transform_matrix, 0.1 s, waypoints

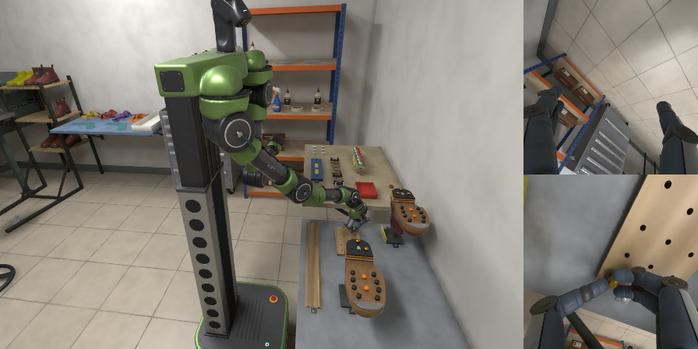R 560 187 780, 0 0 -100, -85 -53 0, 4, tips 0 -11 129, 12 11 131, -12 10 131. L 83 565 884, -2 48 -88, -70 -63 -33, 126, tips 0 75 145, 12 -74 147, -12 -74 147. Base. Camera 306 -954 1703, -16 86 -48, 99 16 -3
right matrix: 0.527 -0.850 0.001 0.560 -0.850 -0.527 0.001 0.187 -0.001 -0.002 -1.000 0.780; gripper: 0.004; thumb: 0.000 -0.011 0.129; index: 0.012 0.011 0.131; middle: -0.012 0.010 0.131
left matrix: 0.715 -0.698 -0.017 0.083 -0.608 -0.634 0.478 0.565 -0.345 -0.332 -0.878 0.884; gripper: 0.126; thumb: 0.000 0.075 0.145; index: 0.012 -0.074 0.147; middle: -0.012 -0.074 0.147
base: 0.000 0.000 0.000

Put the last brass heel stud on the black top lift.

right matrix: 0.524 -0.852 0.002 0.557 -0.852 -0.524 -0.004 0.185 0.005 0.001 -1.000 0.783; gripper: 0.002; thumb: 0.000 -0.010 0.128; index: 0.012 0.009 0.129; middle: -0.012 0.008 0.129
left matrix: 0.716 -0.698 -0.017 0.083 -0.607 -0.634 0.479 0.564 -0.345 -0.333 -0.878 0.885
